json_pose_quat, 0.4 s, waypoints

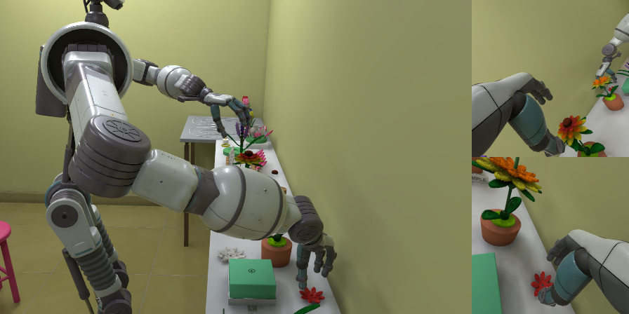R 548 -588 64, 2 2 -100, 89 45 3, 66, tips 22 15 153, 34 101 155, 9 101 155. L 517 10 325, 34 -42 -84, -52 66 -54, 92, tips 21 -2 153, 34 -114 154, 9 -114 154. Camera 31 -1378 692, 32 89 -31, 95 -32 4
{"right": {"position": [0.548, -0.588, 0.064], "rotation": [0.004, 0.522, 0.853, 0.013], "gripper": 0.066, "thumb": [0.022, 0.015, 0.153], "index": [0.034, 0.101, 0.155], "middle": [0.009, 0.101, 0.155]}, "left": {"position": [0.517, 0.010, 0.325], "rotation": [0.095, -0.316, 0.906, -0.265], "gripper": 0.092, "thumb": [0.021, -0.002, 0.153], "index": [0.034, -0.114, 0.154], "middle": [0.009, -0.114, 0.154]}}

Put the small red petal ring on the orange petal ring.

{"right": {"position": [0.550, -0.598, 0.019], "rotation": [0.007, 0.516, 0.856, 0.005], "gripper": 0.065, "middle": [0.009, 0.100, 0.155]}, "left": {"middle": [0.009, -0.115, 0.154]}}
